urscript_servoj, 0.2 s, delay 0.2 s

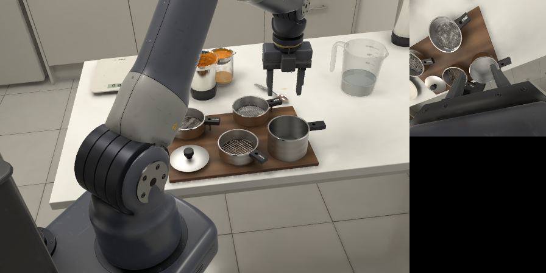R joints 4 49 72 0 59 -34, 587 -34 173, -1 0 -100, 50 -86 0, 60. Torso joints 539. Base. Camera -249 -374 769, 63 45 -64, 54 -84 -6
servoj([0.0637, 0.8587, 1.2525, -0.0041, 1.0349, -0.5906])
rq_move(117)
set_torso([0.539])
set_base([0.000, 0.000, 0.0000])

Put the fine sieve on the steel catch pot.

servoj([-0.0222, 1.1109, 0.9334, -0.0025, 1.1005, -0.6532])
